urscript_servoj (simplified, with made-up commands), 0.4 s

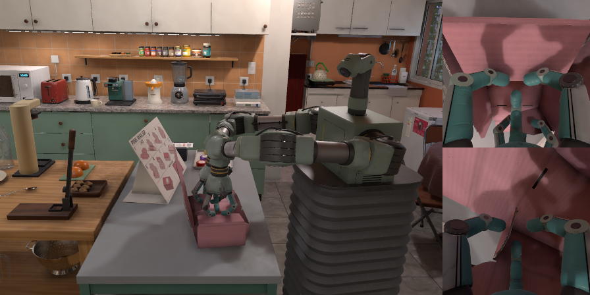R joints 83 29 -88 100 -139 104 129, 538 -119 55, 18 0 -98, 2 100 0, 36, tips 0 -26 133, 22 13 133, -23 13 132. L joints 101 13 -110 89 -105 86 77, 515 27 76, 1 1 -100, 87 50 1, 24, tips 0 21 133, 17 -10 133, -17 -10 133. Torso joints 391. Base. Camera 719 1150 693, -18 -93 -31, -98 18 2
right: servoj([1.4468, 0.5114, -1.5356, 1.7439, -2.4244, 1.8196, 2.2522])
right: rq_move(191)
right: set_thumb([0.000, -0.026, 0.133])
right: set_index([0.022, 0.013, 0.133])
right: set_middle([-0.023, 0.013, 0.132])
left: servoj([1.7579, 0.2277, -1.9276, 1.5509, -1.8291, 1.5049, 1.3459])
left: rq_move(212)
left: set_thumb([0.000, 0.021, 0.133])
left: set_index([0.017, -0.010, 0.133])
left: set_middle([-0.017, -0.010, 0.133])
set_torso([0.391])
set_base([0.000, 0.000, 0.0000])

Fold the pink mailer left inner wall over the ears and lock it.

right: servoj([1.4467, 0.5036, -1.5353, 1.7320, -2.4230, 1.8189, 2.2491])
left: servoj([1.7496, 0.2340, -1.9324, 1.5549, -1.8357, 1.4974, 1.3504])
left: rq_move(201)
left: set_thumb([0.000, 0.024, 0.136])
left: set_index([0.022, -0.011, 0.137])
left: set_middle([-0.017, -0.010, 0.132])
set_base([0.000, 0.000, -0.0002])
